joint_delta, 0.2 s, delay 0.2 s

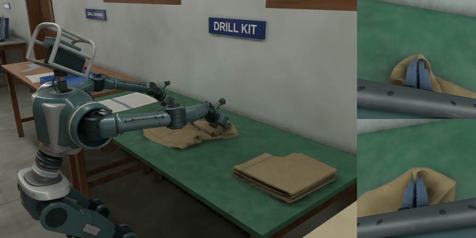R joints 92 28 -106 60 -109 33 -142, 752 -200 836, 75 14 -65, 18 -98 0, 4. L joints 93 28 -107 59 73 -32 37, 754 203 839, 75 -14 -64, -18 -98 1, 3. Torso joints 253. Base. Camera -439 -1436 1519, 55 76 -35, 80 -60 -4

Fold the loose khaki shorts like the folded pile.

R485480504457521488469498 L485480507456522510467497 B500500500
